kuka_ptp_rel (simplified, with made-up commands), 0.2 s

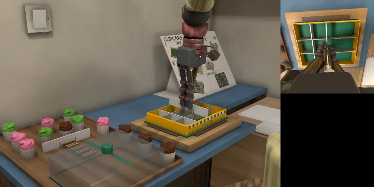R joints 68 44 21 61 3 51 -45, 325 -692 94, 5 -2 -100, -42 -91 0, 2. Torso joints 278. Camera 125 243 393, 35 -89 -28, -93 -36 0

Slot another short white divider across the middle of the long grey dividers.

PTP_REL {A1 -0.36, A2 1.06, A3 -0.57, A4 -0.98, A5 -1.25, A6 1.46, A7 0.65}
GRIP(0.0)
